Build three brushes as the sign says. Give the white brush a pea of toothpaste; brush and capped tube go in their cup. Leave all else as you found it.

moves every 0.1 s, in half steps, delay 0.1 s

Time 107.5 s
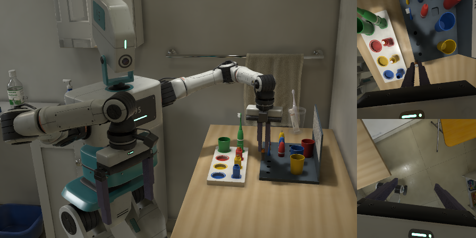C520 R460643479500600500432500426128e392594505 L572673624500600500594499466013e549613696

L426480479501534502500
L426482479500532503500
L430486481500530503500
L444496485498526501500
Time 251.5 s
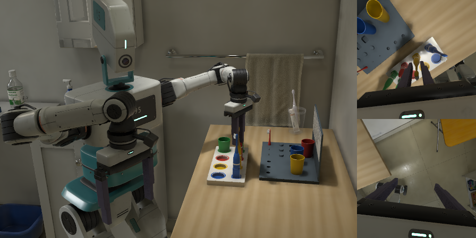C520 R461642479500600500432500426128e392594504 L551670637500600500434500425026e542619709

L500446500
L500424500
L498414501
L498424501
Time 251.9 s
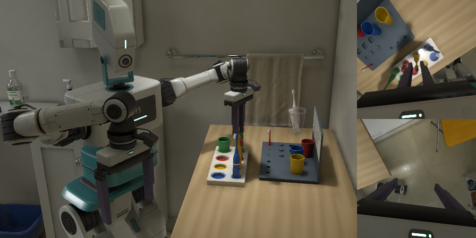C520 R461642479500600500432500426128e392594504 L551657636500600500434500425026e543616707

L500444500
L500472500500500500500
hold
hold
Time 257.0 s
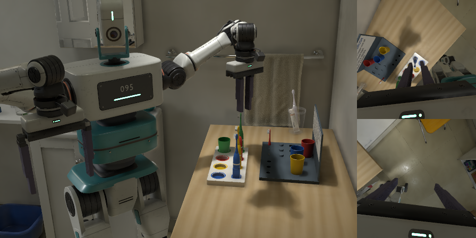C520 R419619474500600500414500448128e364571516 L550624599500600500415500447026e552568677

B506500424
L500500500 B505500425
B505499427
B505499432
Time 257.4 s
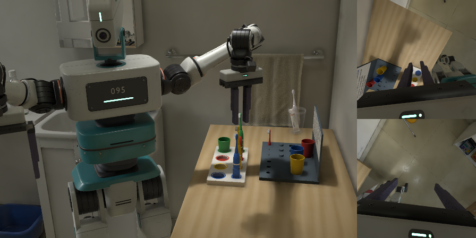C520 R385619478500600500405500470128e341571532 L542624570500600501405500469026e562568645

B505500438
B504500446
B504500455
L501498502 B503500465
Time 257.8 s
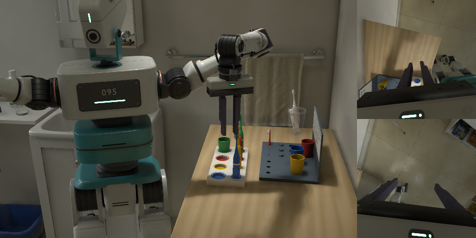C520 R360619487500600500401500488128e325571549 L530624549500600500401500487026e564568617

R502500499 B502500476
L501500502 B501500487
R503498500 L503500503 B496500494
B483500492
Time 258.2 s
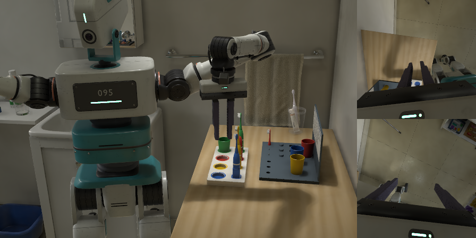C520 R352619492500600500400500494128e320571557 L526624542500600500400500493026e563568606

L500500503 B469500484
B460501478
R497498505 B462501479
R502502499 B474500486
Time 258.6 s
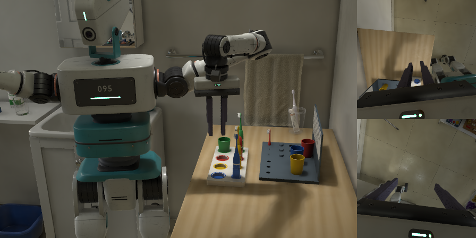C520 R344619510500600500400500499128e317570573 L521624552500600500400500498026e562569612

B491500496
R501504492 B501500506
B503500516
B501500527
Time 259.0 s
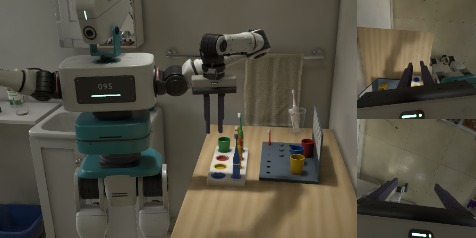C520 R344619514500600500400500499128e316571582 L521624555500600500400500498026e562569617

R503498503 L501498504500498500500 B500500536
B499500544
B500500552
L501500502 B500500560
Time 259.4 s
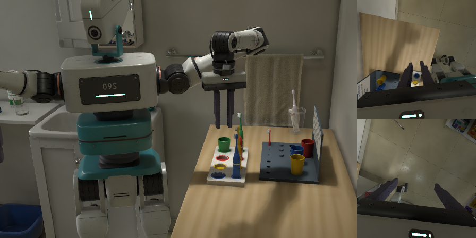C520 R360619504500600500401500487128e323570570 L530624567500600500401500485026e564569630

R503498500 B500500566
B500500570
B500500574
B500500577
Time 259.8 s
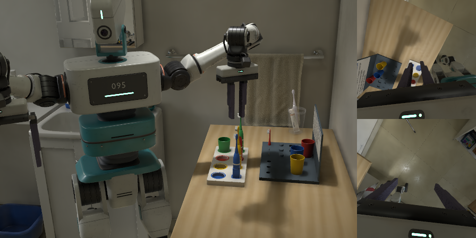C520 R390619492500600500406500467128e339570549 L543624589500600500406500465026e563569657

R500500500 L501500502 B500500579
B500500578
B500500577
B500500575
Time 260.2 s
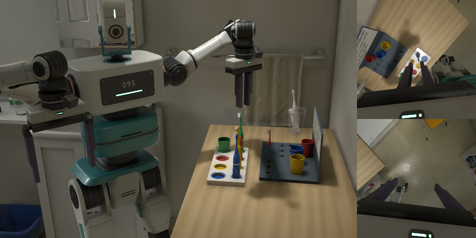C520 R427619487500600500416500445128e363570530 L552624618500600500417500444026e555569688

B500500571
B500501565
L499500498 B500501559
B500500552
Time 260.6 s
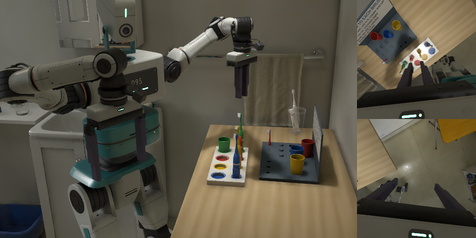C520 R459619489500600500430500429128e389570517 L554624644500600500431500427026e541570714

R499500498 B500499545
B500500536
R497500500 B500500527
B500500517
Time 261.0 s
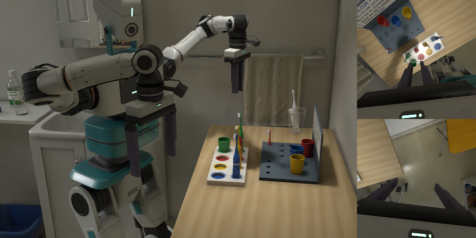C520 R478619494500600500440500420128e407570512 L552624659500600500441500419026e529569729

R496500498 L500500497
R497500497
hold
hold
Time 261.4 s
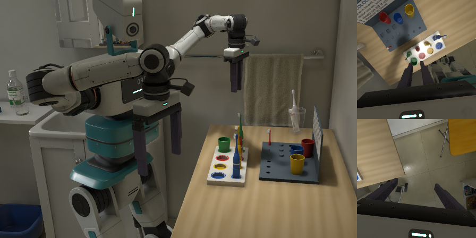C520 R481619495500600500441500419128e410571512 L552624661500600500443500418026e527569731

hold
L516518512500496500500e509530508
L535538525500492500500e519560516
L553554536500488500500e519574518
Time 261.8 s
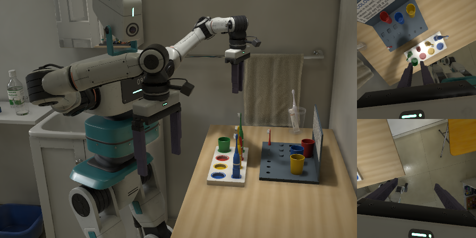C520 R481619495500600500441500419128e410571512 L554627663500600500445500417026e528571732

L562564544500484500500e514580517
L565568547500482500500e506576519
L565568547500484497500e501558513
L565566547500484497500e498548513
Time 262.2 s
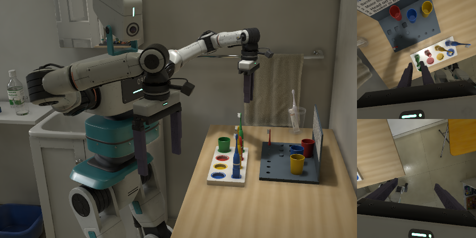C520 R481619495500600500441500419128e410571512 L568641673499600500455499411026e531588735

L565566547502484499500e499538508
L565568547502484499500
L565568544500484497500
L565568544499484498500
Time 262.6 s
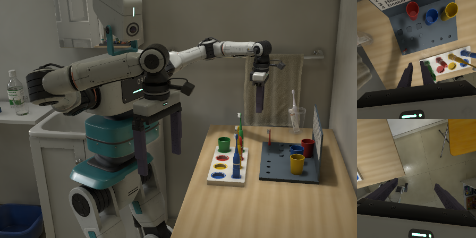C520 R481619495500600500441500419128e410570512 L582656684499600500466500406026e530596737

L562568541499484498500
L547564530500488497500
L530556519500494497500
L515540508
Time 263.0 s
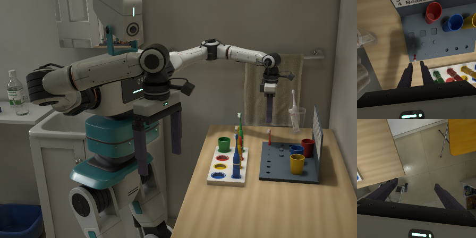C520 R481619495500600500441500419128e410570512 L593671692499600500476500403026e532597735

L507524502
L504510499
L502504499500498500500
hold
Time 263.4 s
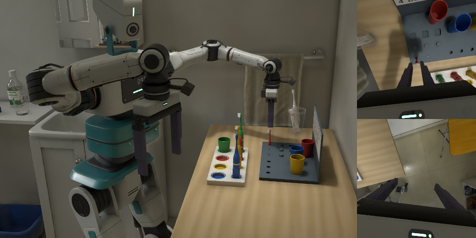C520 R481619495500600500441500419128e410570512 L595675693500600500477500403026e533597734

hold
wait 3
L500526500502500499500
L502554499e505512496
L502574499e509516492
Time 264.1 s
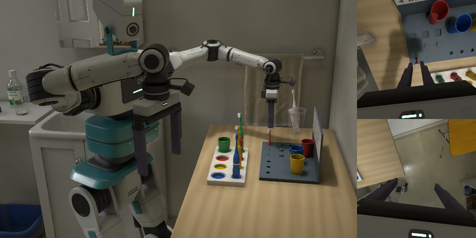C520 R481619495500600500441500419128e410570512 L595678693500600500477500403026e534597734

L500578500
L500568500
L500552500
L499528498
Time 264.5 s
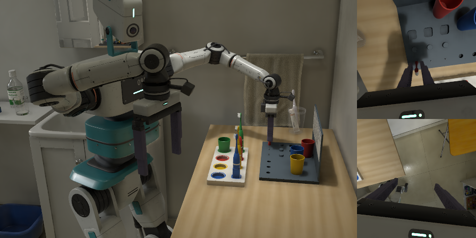C520 R481619495500600500441500419128e410571512 L595694693500600501477501403026e536600731

L500508500
hold
L500500500500500500474
L500500500
hold
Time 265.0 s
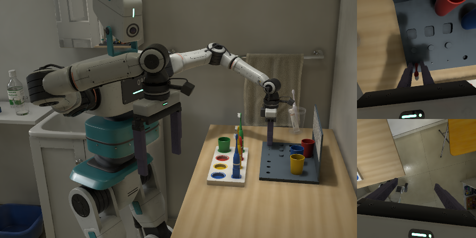C520 R481619495500600500441500419128e410571512 L595697693500600500477500403026e537600730

hold
hold
hold
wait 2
L500472500
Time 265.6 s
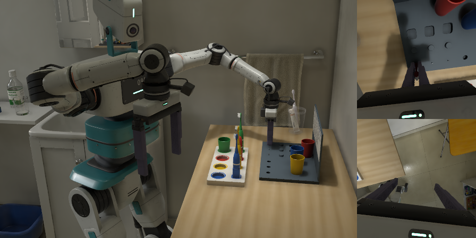C520 R481619495500600500441500419128e410571512 L595697693500600500477500403011e537600730

L497444497500502500500
L488424489500506500500
L476416478500508500500
L456430459500514500500
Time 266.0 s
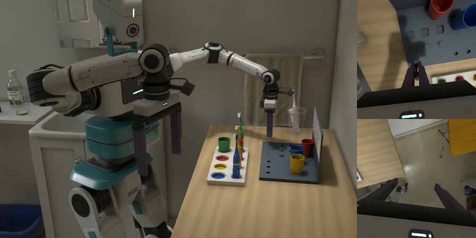C520 R481619495500600500441500419128e410571512 L593684691501600500474500403011e534600733

L439448445501522502500
L429458437501526502500
L428462435500526503500
L430464434500524503500
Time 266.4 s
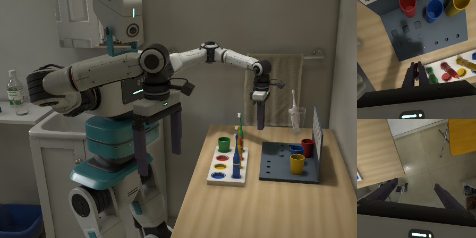C520 R481619495500600500441500419128e410571512 L580672679501600501459501409011e531600736

L428464432500524503500
L428464432498526501500
L431466436498526501500
L440480446500522503500
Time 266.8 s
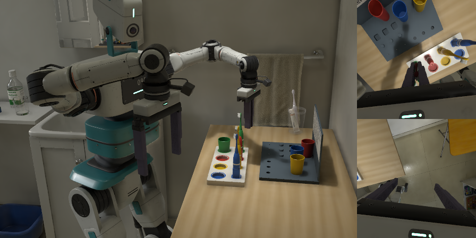C520 R481619495500600500441500419128e410571512 L564664664501600500442501419011e534597734

L453494458500516503500
L472506474498510501500
L487512488
L495510494e502492499
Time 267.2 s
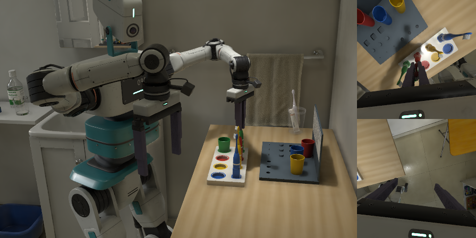C520 R481619495500600500441500419128e410571512 L555663656501600500434501425011e538595729

hold
L500502500
hold
hold
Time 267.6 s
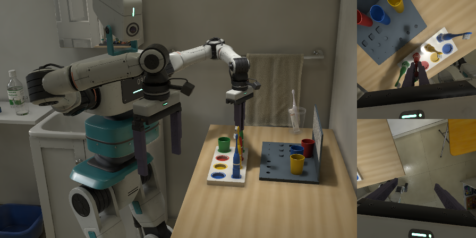C520 R481619495500600500441500419128e410571512 L555664656500600500434500425011e538594729

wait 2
L500502500
L502506499
L502510499
L499510498
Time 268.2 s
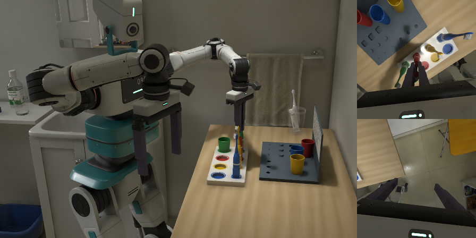C520 R481619495500600500441500419128e410571512 L555665655500600500434500425011e538594729

L499510498
L500510500
L501510502
L500510500
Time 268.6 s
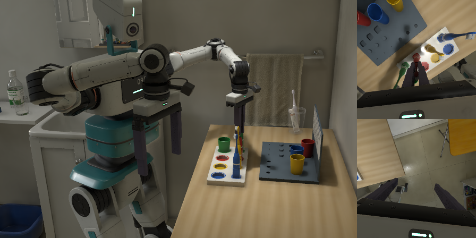C520 R481619495500600500441500419128e410571512 L555668655500600500434500425011e538595728

L500508500
L500500500
hold
hold
